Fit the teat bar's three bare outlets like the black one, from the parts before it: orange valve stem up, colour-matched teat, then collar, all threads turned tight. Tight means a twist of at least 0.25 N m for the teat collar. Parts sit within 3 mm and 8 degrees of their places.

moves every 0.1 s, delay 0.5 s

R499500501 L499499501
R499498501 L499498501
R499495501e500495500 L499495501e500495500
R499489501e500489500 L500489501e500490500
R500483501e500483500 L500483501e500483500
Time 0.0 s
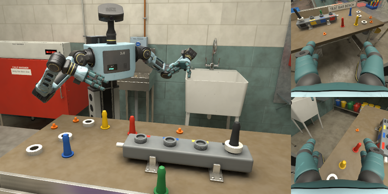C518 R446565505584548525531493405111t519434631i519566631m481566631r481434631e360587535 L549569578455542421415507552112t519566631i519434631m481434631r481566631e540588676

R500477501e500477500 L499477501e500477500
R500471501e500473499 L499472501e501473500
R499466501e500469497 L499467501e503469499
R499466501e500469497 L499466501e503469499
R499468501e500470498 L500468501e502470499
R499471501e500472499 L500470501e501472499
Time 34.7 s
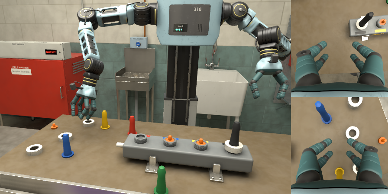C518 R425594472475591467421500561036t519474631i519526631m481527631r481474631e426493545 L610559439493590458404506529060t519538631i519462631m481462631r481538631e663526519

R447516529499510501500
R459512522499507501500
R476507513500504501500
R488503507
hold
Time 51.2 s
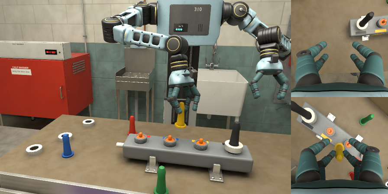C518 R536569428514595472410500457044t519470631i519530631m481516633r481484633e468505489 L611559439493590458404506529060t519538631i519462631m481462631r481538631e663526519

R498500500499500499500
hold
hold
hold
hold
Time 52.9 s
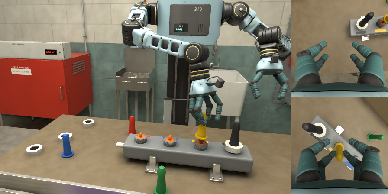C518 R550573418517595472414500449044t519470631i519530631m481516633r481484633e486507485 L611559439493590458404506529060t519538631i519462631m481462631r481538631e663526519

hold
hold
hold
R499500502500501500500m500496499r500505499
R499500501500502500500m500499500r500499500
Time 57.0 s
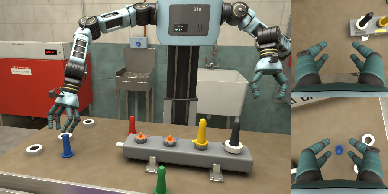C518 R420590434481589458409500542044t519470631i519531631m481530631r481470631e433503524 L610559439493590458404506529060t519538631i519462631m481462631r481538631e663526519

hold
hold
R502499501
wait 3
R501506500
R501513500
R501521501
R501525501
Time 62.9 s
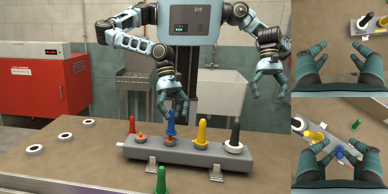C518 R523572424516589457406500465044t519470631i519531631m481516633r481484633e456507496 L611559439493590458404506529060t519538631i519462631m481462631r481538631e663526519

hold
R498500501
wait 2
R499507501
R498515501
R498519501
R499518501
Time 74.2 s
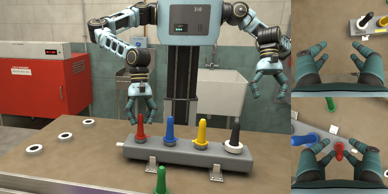C518 R495580428505595470401500484044t519470631i519530631m481516633r481483633e447506503 L610559439493590458404506529060t519538631i519462631m481462631r481538631e663526519

R478474533497488512500
R465494546496484516500
R456510555496482518500r500501500
R450523561498481518500m500499500
R447531562500480517500
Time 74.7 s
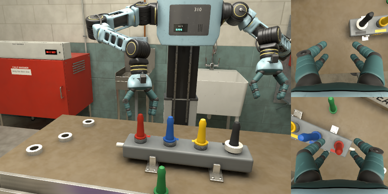C518 R495570429505595470402498479067t519458631i519542632m481538632r481461632e445501504 L610559439493590458404506529060t519538631i519462631m481462631r481538631e663526519

R447535562504480515500
R447537560507480512500
R448537560511480508500
R447538559514480505500
R447538559517481501500
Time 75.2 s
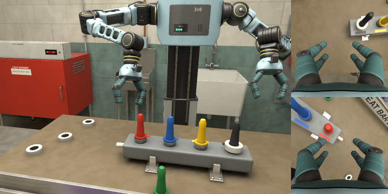C518 R483566443494593465409480463063t519460631i519540632m481540631r481460631e433497519 L610559439493590458404506529060t519538631i519462631m481462631r481538631e663526519

R446538558519481499500
R446538558519482496500
R447538557518482495500
R449537555515484495500
R452534552512486495500
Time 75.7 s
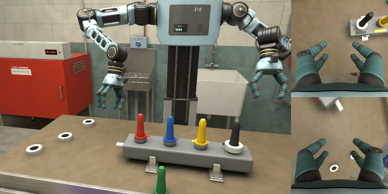C518 R459582469488594470430470435063t519460631i519540632m481539631r481461631e426494540 L610559439493590458404506529060t519538631i519462631m481462631r481538631e663526519

R459528544509489497500
R469522535506492499500
R481513521
hold
hold
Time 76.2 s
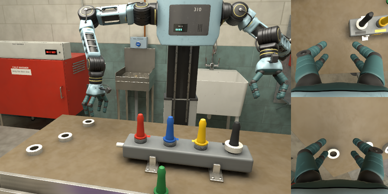C518 R438598492497600492448491415063t519461631i519540632m481539631r481461631e425491551 L610559439493590458404506529060t519538631i519462631m481462631r481538631e663526519

hold
R501499501500500500500
hold
hold
hold
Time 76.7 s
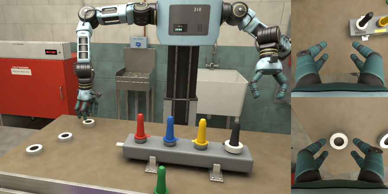C518 R426607505500600500458500409063t519461631i519540632m481539631r481461631e425491552 L610559439493590458404506529060t519538631i519462631m481462631r481538631e663526519

R502510501
R502519501
R502527501
R501527500
R501520501
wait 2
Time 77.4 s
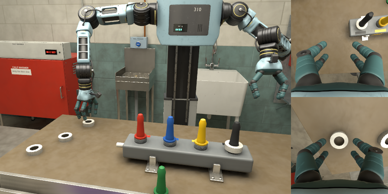C518 R426607505500600500458500409063t519461631i519540632m481539631r481461631e425491552 L610559439493590458404506529060t519538631i519462631m481462631r481538631e663526519

hold
hold
hold
Rt500511500i500489500m500489500r500512500
Rt500512500
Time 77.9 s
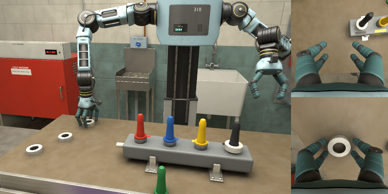C518 R426616505500600500458500409063t519461631i519540632m481539631r481461631e426496546 L610559439493590458404506529060t519538631i519462631m481462631r481538631e663526519

Rt500503500i500497500m500498500r500502500
Rt500507499i500488498m500488498r500511498
Rt500513497i500480495m500479495r500520495
Rt500519494i500472491m500472491r500528491
R501494501t500515496i500478493m500477493r500523493
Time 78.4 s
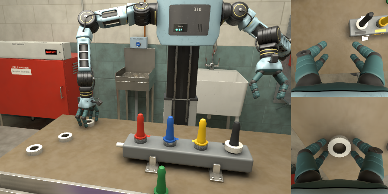C518 R426617505500600500458500409059t519463632i519538632m481537631r481463632e426497546 L610559439493590458404506529060t519538631i519462631m481462631r481538631e663526519

R501485500500499500500t500511497i500483495m500482495r500518495
R504472496500497500500t500508498i500486496m500485496r500514496
R510460490500494500500t499506499i500488497m500487497r500512497
R519451481500491500500i500489498m500489498r500511498
R530448470500489500500t499506499i500490498r500511498
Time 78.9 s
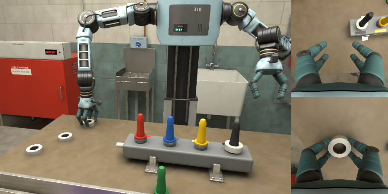C518 R426617505500600500458500409040t519472631i519528631m481528631r481472631e426497546 L610559439493590458404506529060t519538631i519462631m481462631r481538631e663526519

R538448460500486500500
R543451454500485500500i500489498m500488497
R546455450500484500500
R548458449500484500500
R550460448500484500500e503508459
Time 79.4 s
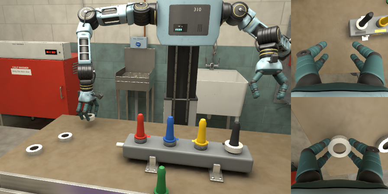C518 R428606502500600500462500407041t519472631i519529631m481528631r481472631e425492551 L610559439493590458404506529060t519538631i519462631m481462631r481538631e663526519

R550461447500483500500e506506453
R550463447500483500500
R550464447500483500500
R551465447500483500500
R552467446500484499500
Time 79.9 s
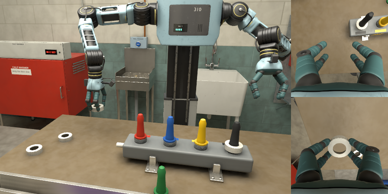C518 R445587485500600500481500402041t519471631i519529631m481529631r481472631e425491547 L610559439493590458404506529060t519538631i519462631m481462631r481538631e663526519

R553471445499484499500
R554477444499484500500
R552486447499485500500
R549496451499487500500
R541505459499490500500
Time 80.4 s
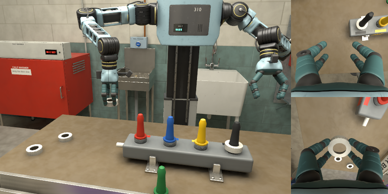C518 R465572463500600500505500400041t519471631i519529631m481529631r481472631e429494527 L610559439493590458404506529060t519538631i519462631m481462631r481538631e663526519

R532510468499493500500
R521511480
R510507490499498500500
hold
R500501500
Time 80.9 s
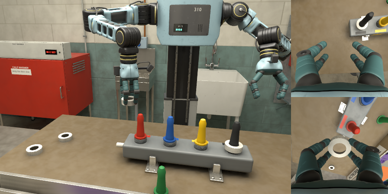C518 R486564442500600501526501403041t519471631i519529631m481529631r481472631e444495504 L610559439493590458404506529060t519538631i519462631m481462631r481538631e663526519

hold
hold
R499509501499500499500
R499518501
R499530501
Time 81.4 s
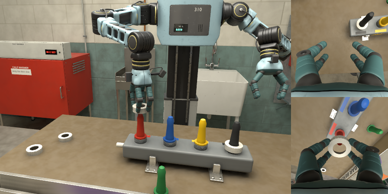C518 R495567433500600501532501405041t519471631i519529631m481529631r481472631e453497496 L611559439493590458404506529060t519538631i519462631m481462631r481538631e663526519

R499536501
R500541502
R500543501
R500542502
R500539501
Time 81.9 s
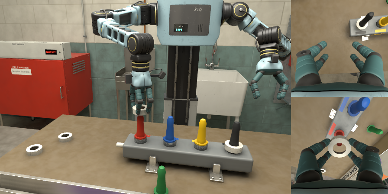C518 R495570432500600500532500405041t519471631i519529631m481529631r481472631e453498496 L611559439493590458404506529060t519538631i519462631m481462631r481538631e663526519

R499531502
R499522502499503500500
R500512502500521500500
R500505501500542500500e505501498
R500501501500559500500
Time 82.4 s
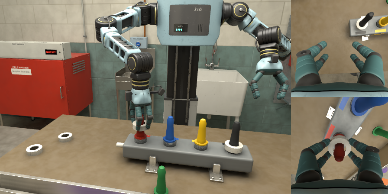C518 R495586432501600500532500405041t519471631i519529631m481529631r481472631e457505495 L610559439493590458404506529060t519538631i519462631m481462631r481538631e663526519

R500500501500567500500
R500500501500570500500t500507499m500488497r500512497
R500500501499571500500
R500500501499571500500
R500500501499571499500
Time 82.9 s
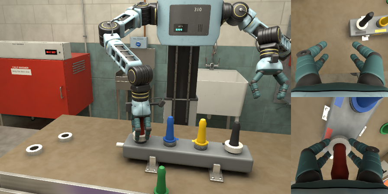C518 R495595433501600500515500401041t519471631i519529631m481528631r481471631e460509495 L610559439493590458404506529060t519538631i519462631m481462631r481538631e663526519

R500500501500570499500
R500500501500570499500
R500500501500571500500
R500500501500571500500
R500500501500571500500
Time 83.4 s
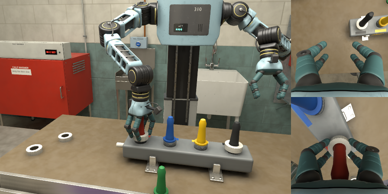C518 R495595433500600500429500430041t519471631i519529631m481528631r481471631e460510495 L610559439493590458404506529060t519538631i519462631m481462631r481538631e663526519

R500500501500570500500
R500500501500571500500
R500500501500571500500
R499500501499571500500
R499500501499571500500
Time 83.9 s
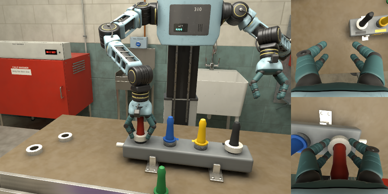C518 R495595433501600500401501510041t519471631i519529631m481528631r481472631e460511495 L610559439493590458404506529060t519538631i519462631m481462631r481538631e663526519

R499500501500570500500
R500500501500570499500
R500500501500571499500
R500500501500571500500
R500500501500571500500
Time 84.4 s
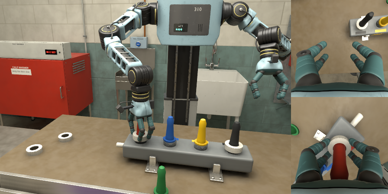C518 R495595433500600500461500592041t519471631i519529631m481529631r481472631e460513496 L610559439493590458404506529060t519538631i519462631m481462631r481538631e663526519

R500500501500571500500e502502499
R500500501500571500500
R500500501500570500500
R500500501500570499500
R500500501500570499500
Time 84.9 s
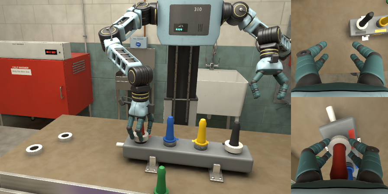C518 R495595433501600500555500584041t519471631i519529631m481529631r481472631e461515497 L610559439493590458404506529060t519538631i519462631m481462631r481538631e663526519

R500500501500571500500
R500500501500567500500
R500500501500549500500
R500500501499528500500
hold
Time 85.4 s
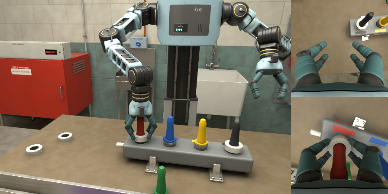C518 R495595432500600500600500502041t519471631i519529631m481528631r481472631e461516498 L610559439493590458404506529060t519538631i519462631m481462631r481538631e663526519

hold
R500500501500501500500
hold
hold
R500500501500499500500t500503499i500495499m500494499r500506499
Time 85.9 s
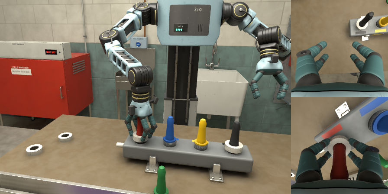C518 R495595433500600500572500430041t519471631i519529631m481528631r481472631e461518498 L610559439493590458404506529060t519538631i519462631m481462631r481538631e663526519

R500500501500497500500t500501500i500501500m500501500r500501500
R500500501500496500500t500498500i500502500m500502500r500498500
R500500501500491500500t500496500i500504500m500504500r500496500
R500500501500475500500t500493500i500506500m500507500r500493500
R500500501500456500500t500493500i500506500
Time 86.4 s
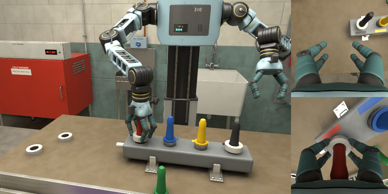C518 R495595433500600500569500428041t519471631i519529631m481528631r481472631e461518498 L610559439493590458404506529060t519538631i519462631m481462631r481538631e663526519

R499500501500441500500t500497500i500504500m500504500r500496500
R499499501500434500500i500501500r500499500
R499499501500432500500
R500499501500431500500
R500500501500431500500
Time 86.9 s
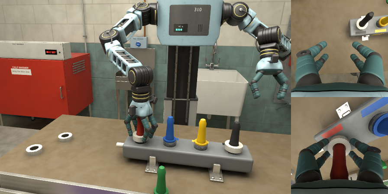C518 R495595432500600500580500440052t519466631i519534631m481534631r481466631e461518498 L610559439493590458404506529060t519538631i519462631m481462631r481538631e663526519

R499500501500431500500
R499500501500431500500
R499500502500431500500
R500499501499431500500
R500499501499431500500
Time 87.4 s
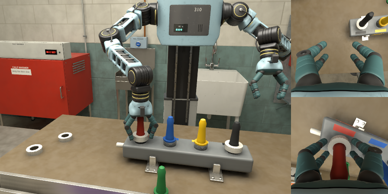C518 R495595432501600500599499516056t519464631i519536631m481536631r481464631e461516498 L610559439493590458404506529060t519538631i519462631m481462631r481538631e663526519

R500499501499431501500
R500500501500431501500
R499500502500431501500
R500500501500431500500
R500499501500431500500
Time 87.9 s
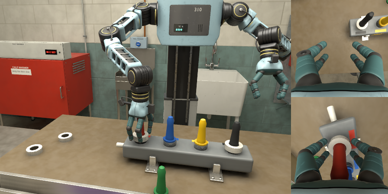C518 R495595432501600500535500594056t519464631i519536631m481536631r481464631e461515497 L611559439493590458404506529060t519538631i519462631m481462631r481538631e663526519

R500499501500431500500
R499499501500431500500
R499500502500431500500
R499500501500431500500
R500500501500431500500
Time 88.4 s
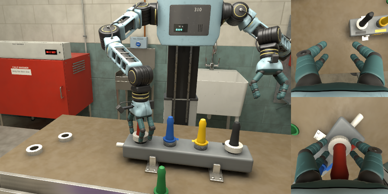C518 R495595432500600500444500583056t519464631i519536631m481536631r481464631e460513496 L611559439493590458404506529060t519538631i519462631m481462631r481538631e663526519

R500499501500431500500
R500499501500431500500
R500499501500432500500
R499500501500435500500
R499500502500452500500
